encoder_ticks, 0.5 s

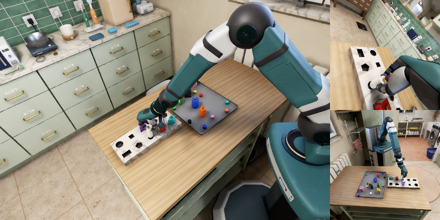R joints 21 38 109 -5 -6, 600 -219 858, -1 -4 -100, 96 -29 0, 10, tips 16 28 124, 16 64 125, 6 44 66. Torso joints 620. Base. Camera 438 335 1550, 9 -69 -72, -100 -4 -9
2291,2482,3291,1994,1982,10,16,28,124,16,64,125,6,44,66,620,0,0,2048

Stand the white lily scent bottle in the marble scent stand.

2290,2505,3296,1957,1975,0,16,36,123,16,57,124,6,44,66,620,0,0,2048
